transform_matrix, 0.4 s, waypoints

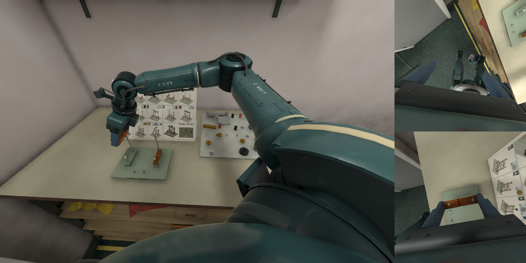R 558 -92 1000, 30 30 -90, 71 -70 0, 75. L 305 177 1165, 0 0 -100, 0 -100 0, 110. Base. Head -42 40. Camera 93 -57 1327, 57 -51 -64, -67 -74 0
right matrix: 0.636 0.710 0.303 0.558 0.642 -0.704 0.302 -0.092 0.428 0.003 -0.904 1.000; gripper: 0.075
left matrix: 1.000 0.002 0.001 0.305 0.002 -1.000 -0.002 0.177 0.001 0.002 -1.000 1.165; gripper: 0.110
base: 0.000 0.000 0.000
head: -0.735 0.697

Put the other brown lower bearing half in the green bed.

right matrix: 0.634 0.710 0.308 0.558 0.645 -0.705 0.296 -0.092 0.427 0.011 -0.904 0.944; gripper: 0.065
head: -0.732 0.698
